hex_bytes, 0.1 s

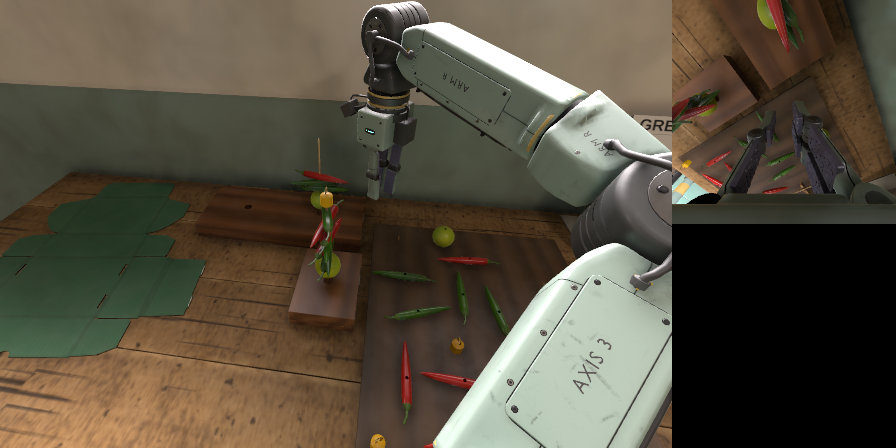R 79 337 504, 0 100 1, 65 -1 76, 21. Base. Camera 1357, 0 65 76, 100 0 0

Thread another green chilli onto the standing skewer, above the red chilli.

6F680D83E7EC80D8F3D33800800800
